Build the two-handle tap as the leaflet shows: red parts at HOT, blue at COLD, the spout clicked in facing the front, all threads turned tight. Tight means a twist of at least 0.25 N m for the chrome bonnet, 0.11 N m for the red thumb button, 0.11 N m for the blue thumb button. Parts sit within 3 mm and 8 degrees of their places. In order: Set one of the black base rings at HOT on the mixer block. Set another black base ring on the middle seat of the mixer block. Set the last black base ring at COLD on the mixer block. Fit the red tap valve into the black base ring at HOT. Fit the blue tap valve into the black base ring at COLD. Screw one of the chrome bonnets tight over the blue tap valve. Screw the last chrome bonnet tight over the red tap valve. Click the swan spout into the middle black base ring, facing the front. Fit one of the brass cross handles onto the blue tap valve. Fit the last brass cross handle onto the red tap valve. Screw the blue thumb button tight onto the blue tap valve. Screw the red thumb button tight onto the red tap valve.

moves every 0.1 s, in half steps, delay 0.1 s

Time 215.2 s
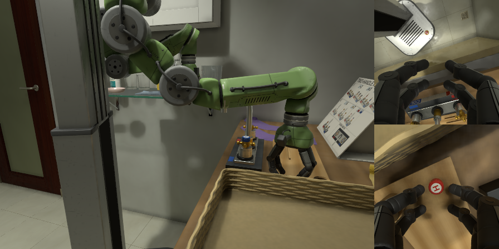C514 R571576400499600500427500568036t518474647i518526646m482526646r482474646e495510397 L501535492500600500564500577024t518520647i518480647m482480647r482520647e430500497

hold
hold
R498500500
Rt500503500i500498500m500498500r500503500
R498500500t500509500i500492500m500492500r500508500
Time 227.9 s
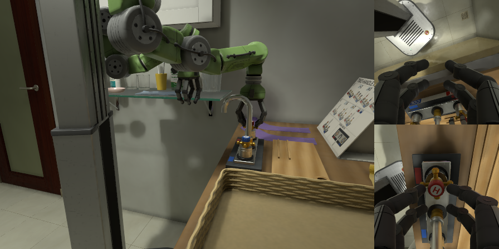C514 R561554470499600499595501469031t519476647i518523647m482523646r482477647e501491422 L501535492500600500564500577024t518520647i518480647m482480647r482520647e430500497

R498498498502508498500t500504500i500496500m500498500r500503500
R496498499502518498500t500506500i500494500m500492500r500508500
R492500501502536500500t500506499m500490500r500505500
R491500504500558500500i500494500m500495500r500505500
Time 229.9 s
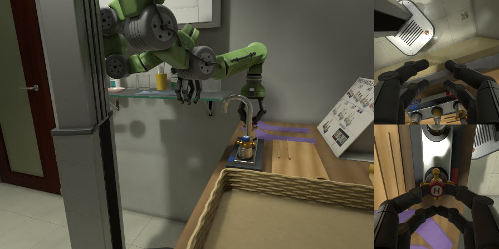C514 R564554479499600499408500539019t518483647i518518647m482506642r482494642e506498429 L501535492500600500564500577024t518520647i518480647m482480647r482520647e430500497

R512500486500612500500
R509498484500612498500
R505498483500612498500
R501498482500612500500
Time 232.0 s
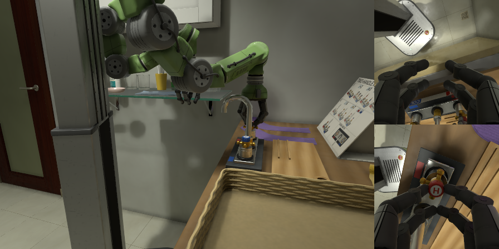C514 R563554470500600500600500507021t518481647i518518647m482507643r482493643e503506423 L501535492500600500564500577024t518520647i518480647m482480647r482520647e430500497

R511498502502416500500t500499500i500503500m500503500r500498500
R511498506500398500500t500495499i500505500m500508501r500492501
R510498510500390500500t500496499m500511502r500489502
R508498513500388500500i500502500m500511503r500489503
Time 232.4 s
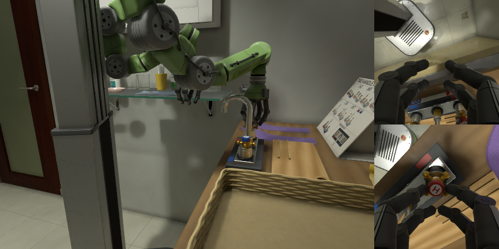C514 R566554471500600500580500560027t518478647i518522647m482511643r482490643e505504424 L501535492500600500564500577024t518520647i518480647m482480647r482520647e430500497

R507498515502388500500t500501500m500508503r500492503
R503498516502388500500t500501500
R499498514500388500500m500503501r500497501
R495498515500388498500r500498500
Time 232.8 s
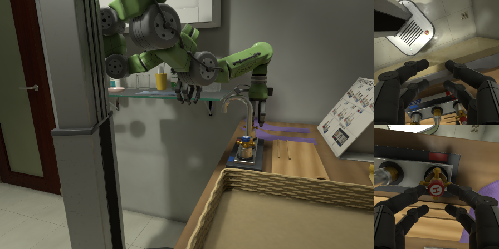C514 R567554474500600500510500600031t518477647i518524647m482522646r482478647e507501427 L501535492500600500564500577024t518520647i518480647m482480647r482520647e429500497

R492498514500386500500
R488498512500386500500
R486498511502388500500
R483500509502388500500
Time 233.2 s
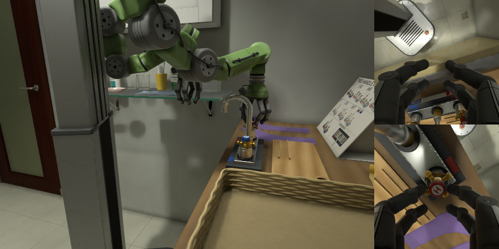C514 R566554477500600500433500574031t518477647i518524647m482523647r482477647e507499428 L501535492500600500564500577024t518520647i518480647m482480647r482520647e429500497

R483498505500388500500
R480498502500388500500
R481498497500388500500
R482500493500388500500
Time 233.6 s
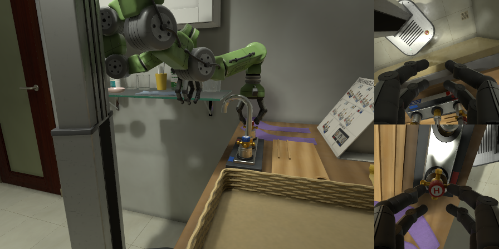C514 R563554479500600500400500501031t518477647i518524647m482523647r482477647e505498428 L501535492500600500564500577024t518520647i518480647m482480647r482520647e429500497

R484498491500388500500
R484498489500388500500
R485498484500388500500
R489500482500388500500
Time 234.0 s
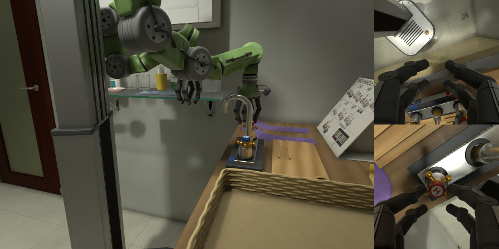C514 R560554478500600500432500427031t518477647i518524647m482523647r482477647e502498426 L501535492500600500564500577024t518520647i518480647m482480647r482520647e430500497

R495498481500388500500
R497498482500388500500
R501498482500386500500
R503498481500388500500
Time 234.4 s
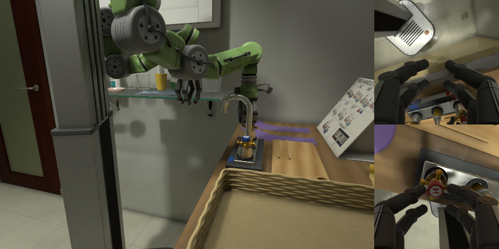C514 R558554474500600500507500400031t518477647i518524647m482523647r482477647e500497424 L501535492500600500564500577024t518520647i518480647m482480647r482520647e430500497

R507500482500388500500
R510498486500392500500
R508498490500406500500
R507498493500428500500
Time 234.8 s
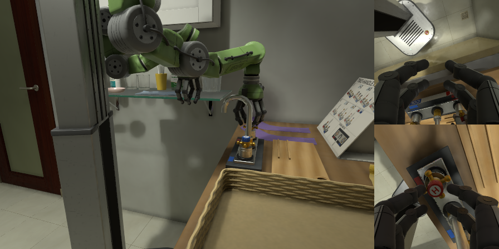C514 R560554471500600500572500430031t518477647i518524647m482523647r482477647e500494422 L501535492500600500564500577024t518520647i518480647m482480647r482520647e430500497

R503500495500458500500
R502498498
hold
hold
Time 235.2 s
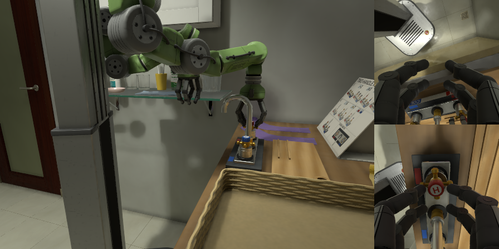C514 R561554470500600500595500468031t518477647i518524647m482523647r482477647e501493422 L501535492500600500564500577024t518520647i518480647m482480647r482520647e430500497

R496498499500508500500t500503500i500496500m500497500r500503500
R494498501500518500500t500508500i500494500m500495500r500508500
R490500502500536500500t500505500i500494500m500495500r500507500
R491500504502558500500t500501500i500494500m500495500r500505500
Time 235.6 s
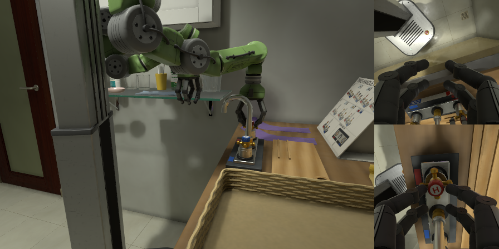C514 R561554470500600500593500462025t518480647i518521647m482521647r482479647e501493422 L501535492500600500564500577024t518520647i518480647m482480647r482520647e430500497

R489498508502584500500t500499500i500499500m500495500r500505500
R488498510500602500500t500503499i500496498m500497499r500502499
R488498514500610500500t500509497i500490496m500492497r500508497
R491500516500612500500t500513495i500484493m500488494r500513494
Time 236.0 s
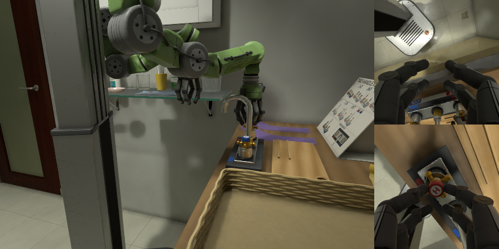C514 R559554472500600500557500418022t518480647i518519647m482515647r482486646e500496422 L501535492500600500564500577024t518520647i518480647m482480647r482520647e430500497

R495500515500612500500t500513495i500482493m500487494r500513494
R499498514500612500500r500508496
R503498516500612500500m500495498r500505498
R506498513500612500500m500495498
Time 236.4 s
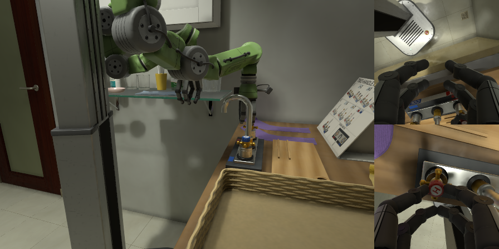C514 R558554475500600500479500402019t518482646i518518646m482507642r482494642e501498425 L501535492500600500564500577024t518520647i518480647m482480647r482520647e430500497

R508498511502612500500
R512500510500612500500
R513498506500612500500
R515498503500612498500
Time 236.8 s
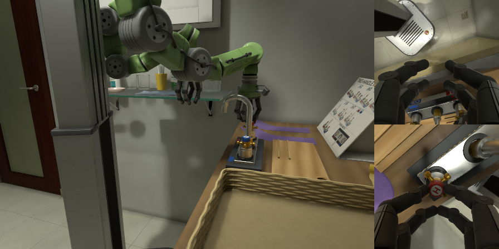C514 R560554478500600500414500450019t518483646i518518646m482507642r482494643e503499427 L501535492500600500564500577024t518520647i518480647m482480647r482520647e430500497

R516498499500612498500
R515498495500612500500
R515498493500612500500
R512498490500614500500
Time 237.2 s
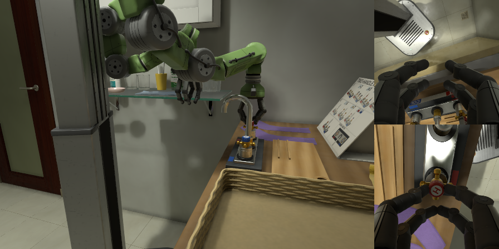C514 R564554479500600500404500529019t518483646i518518647m482507642r482494643e506499429 L501535492500600500564500577024t518520647i518480647m482480647r482520647e430500497

R510498486500612498500
R507498484500612498500
R505500483500612500500
R503500481500612500500
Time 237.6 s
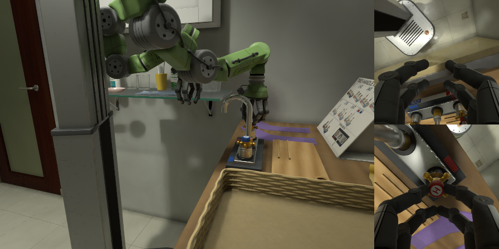C514 R567554476500600499457501590019t518483646i518518647m482507642r482494643e507500428 L501535492500600500564500577024t518520647i518480647m482480647r482520647e430500497

R499498482500612500500
R495498483500610500500
R491500483500612500500
R489500484500612498500
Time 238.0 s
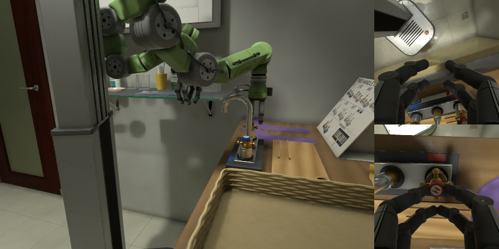C514 R567554473499600500527501596019t518482646i518518646m482507642r482494643e507502426 L501535492500600500564500577024t518520647i518480647m482480647r482520647e430500497

R485498486500612498500
R484500491500610500500
R484500493500594500500
R487498496500572500500
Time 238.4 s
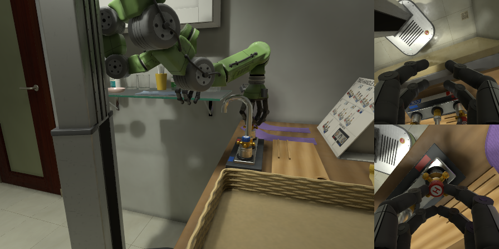C514 R564554470500600500593500536019t518482646i518518646m482507642r482494643e504505424 L501535492500600500564500577024t518520647i518480647m482480647r482520647e430500497

R491500497500540500500
R495500497500514500500
hold
hold
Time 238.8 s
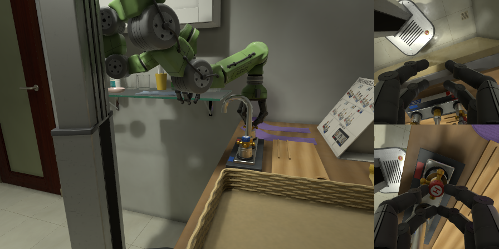C514 R563554470500600500600500503019t518483646i518518646m482507642r482494643e503507423 L501535492500600500564500577024t518520647i518480647m482480647r482520647e430500497

R498498498500500500500
Rt500509497i500487496m500496499r500504499
R500500498500494500500t500503499i500495499m500499500r500501500
R502500498500484500500t500499500i500501500m500501500r500499500
R506498497500464500500t500499500i500501500
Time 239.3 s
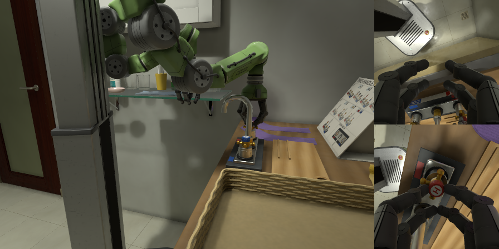C514 R563554470500600500600500506020t518482647i518518647m482507643r482494643e503506423 L501535492500600500564500577024t518520647i518480647m482480647r482520647e430500497

R508498499500442500500t500499500i500502500m500502500r500498500
R511498504502418500500t500498500i500502500m500502500r500497500
R512500508502398500500t500495500i500505500m500508501r500492501
R512500510500390500500i500503500m500510502r500488502
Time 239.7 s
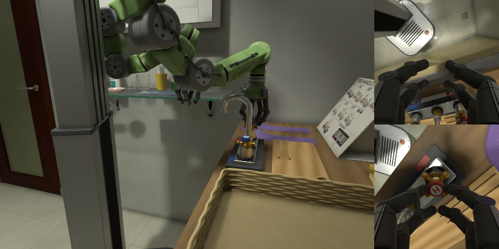C514 R565554471500600500586500552026t518479647i518521647m482510643r482491643e505505424 L501535492500600500564500577024t518520647i518480647m482480647r482520647e430500497

R508498511500388500500t500498500m500510503r500489503
R504496513500388500500m500508502r500492502
R503498516500388498500t500501500r500495502
R499498516502388500500m500503501r500497501
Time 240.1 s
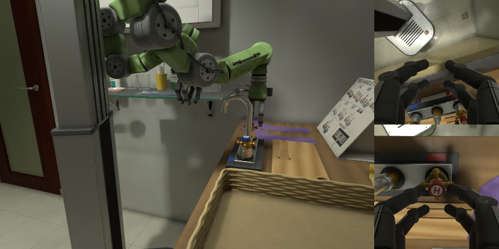C514 R567554474499600499520501598031t518476647i518523647m482521646r482479646e507502426 L501535492500600500564500577024t518520647i518480647m482480647r482520647e429500497

R495500515500388500500
R492498514500390500500r500499500
R490498512500388500500
R488498510502388500500
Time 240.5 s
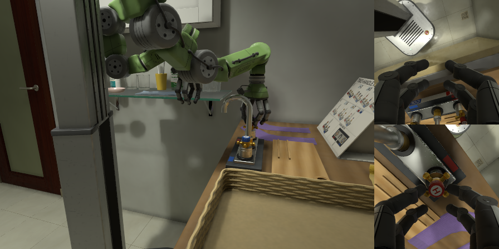C514 R566554477500600499442500581031t518477647i518523647m482523647r482477647e508500428 L501535492500600500564500577024t518520647i518480647m482480647r482520647e429500497

R483498509502388500500
R481498505500388500500
R482498501500388500500
R481500497500390500500
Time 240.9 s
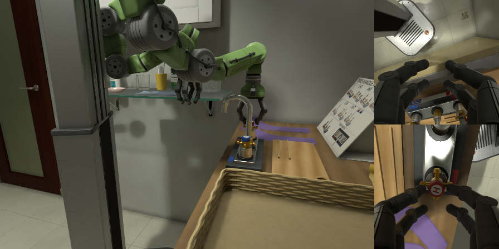C514 R563554479500600500401500512031t518477647i518523647m482523647r482477647e506499429 L501535492500600500564500577024t518520647i518480647m482480647r482520647e429500497

R481500493500390500500
R482500489500388500500
R483498487500388500500
R487498486500388500500
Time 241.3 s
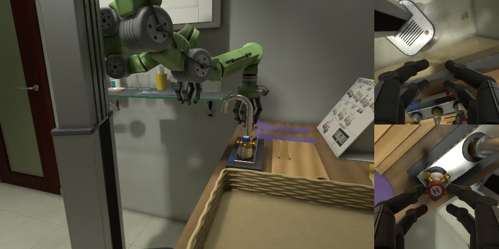C514 R560554478500600500424500435031t518477647i518523647m482523647r482477647e503499427 L501535492500600500564500577024t518520647i518480647m482480647r482520647e430500497

R491498483500388500500
R495498481502388500500
R497500480500390500500
R499500482500390500500
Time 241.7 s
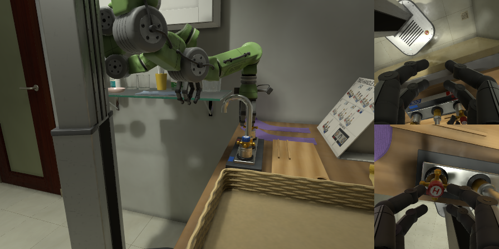C514 R558554474500600500496500400031t518477647i518523647m482523647r482477647e500499424 L501535492500600500564500577024t518520647i518480647m482480647r482520647e430500497

R503498483500388500500
R507498484500386500500
R507500484500392500500
R508498488500408500500
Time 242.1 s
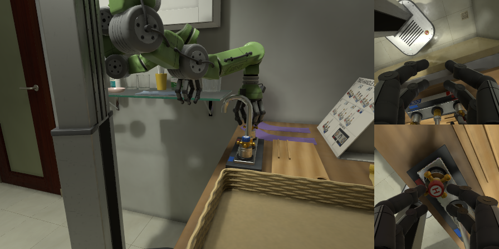C514 R560554471500600500570500429031t518477647i518523647m482523647r482477647e500497422 L501535492500600500564500577024t518520647i518480647m482480647r482520647e430500497

R507498493500428500500
R505498495500458500500
hold
hold
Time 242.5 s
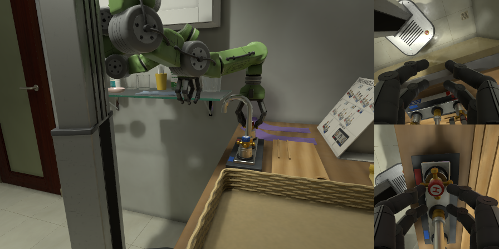C514 R561554470500600500594500465031t518477647i518523647m482523647r482477647e501495422 L501535492500600500564500577024t518520647i518480647m482480647r482520647e430500497

hold
R496500501500508500500t500506500i500494500m500495500r500506500
R494500501500518500500t500510500r500510500
R492498503500536500500t500505500i500494500m500495500r500505500
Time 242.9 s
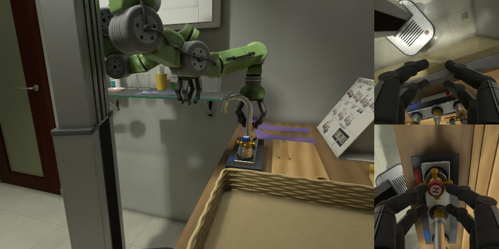C514 R561554470500600500593500462025t518480647i518521647m482521647r482480647e501495422 L501535492500600500564500577024t518520647i518480647m482480647r482520647e430500497

R491498504500558498500t500500499m500495500r500505500
R489498508500584498500t500499499i500499499m500495500r500503500
R488498510500602500500t500506499i500494498m500496499r500504499
R488500514500610500500t500511497i500488495m500492496r500509496
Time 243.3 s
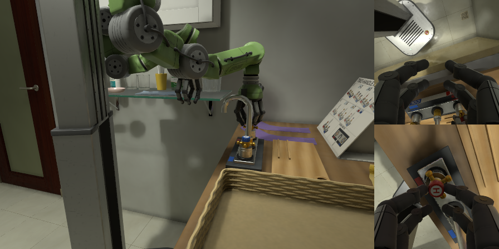C514 R559554472500600500564500423023t518480647i518519647m482515647r482486647e500496422 L501535492500600500564500577024t518520647i518480647m482480647r482520647e430500497

R493500516500612500500t500514495i500481493m500487494r500514493
R497500515500612500500i500481492r500512494
R499498516500612500500t500513495r500507497
R502500514500612500500
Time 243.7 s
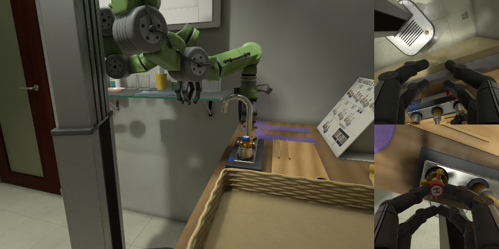C514 R558554475500600500487500401019t518483647i518518647m482507643r482495642e500498424 L501535492500600500564500577024t518520647i518480647m482480647r482520647e430500497

R506500513502612500500i500482493
R508498511500612500500
R510498508500612500500
R513500506500612500500
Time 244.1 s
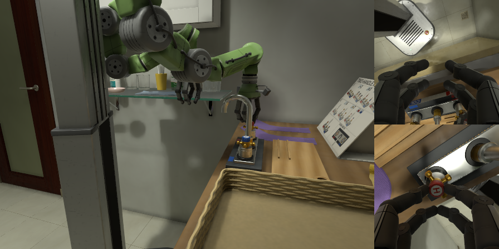C514 R560554478500600500425500434019t518483647i518518647m482507643r482495643e503499427 L501535492500600500564500577024t518520647i518480647m482480647r482520647e430500497

R515500503500612500500
R514498500500614498500
R513498496500612498500
R513500494500612500500
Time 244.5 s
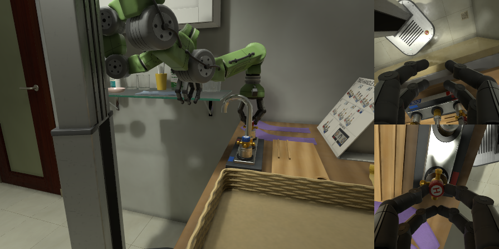C514 R564554479500600499402500521019t518483647i518518647m482507643r482495643e505500429 L501535492500600500564500577024t518520647i518480647m482480647r482520647e429500497

R512500490500612500500
R510500486500612500500
R507498484502612500500
R503498483502612500500
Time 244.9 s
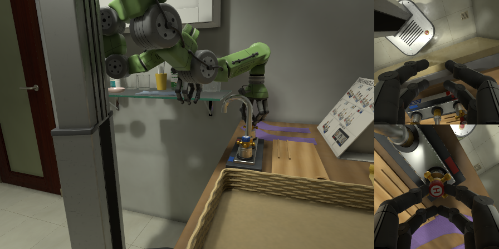C514 R567554477500600500449500586019t518483647i518518647m482507643r482495643e507500429 L501535492500600500564500577024t518520647i518480647m482480647r482520647e429500497

R501500484500612500500
R497500482500612500500
R493500483500612500500
R491500483500612500500
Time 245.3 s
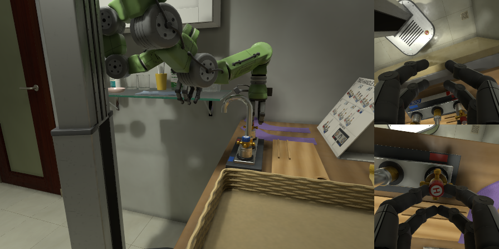C514 R567554473500600500529500596019t518483647i518518647m482507643r482495643e507502426 L501535492500600500564500577024t518520647i518480647m482480647r482520647e429500497

R487500486500612500500
R486500488500612500500
R484500491500610500500
R485498495500594500500
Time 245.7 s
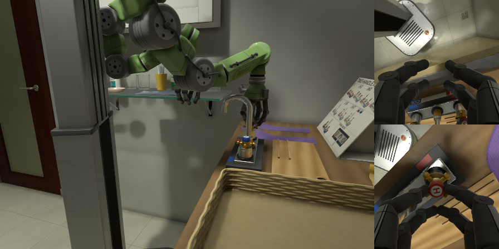C514 R565555470500600501590500544019t518483647i518518647m482507643r482495643e505505424 L501535492500600500564500577024t518520647i518480647m482480647r482520647e429500497

R487500496498572500500
R491500497500542500500
hold
R498500498500502500500
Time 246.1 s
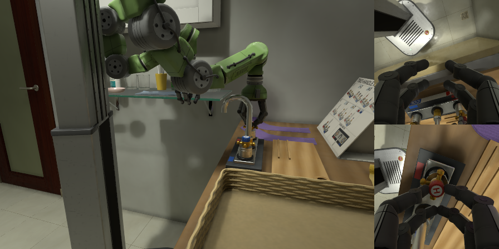C514 R563555470500600500600500501019t518483647i518518647m482507643r482495643e503507423 L501535492500600500564500577024t518520647i518480647m482480647r482520647e430500497

hold
Rt501510496i499487496m500496498r500504498
R500498498500494500500t500503499i500495499m500499500r500501500
R502498498500484500500t500499500i500501500m500501500r500499500
R506500499498462500500t500499500m500501500r500499500
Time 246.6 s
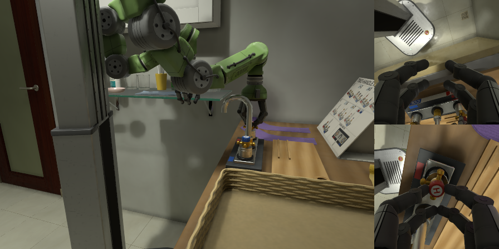C514 R563555470500600500600500503020t518483647i518518647m482508643r482495643e503507423 L501535492500600500564500577024t518520647i518480647m482480647r482520647e430500497

R508500501500440500500t500498500i500502500m500502500r500498500
R511498504500414500500t500498500i500502500m500502500r500498500
R513498506500394498500t500495500i500505500m500508501r500492501
R512498510500386498500i500503499m500510502r500488502
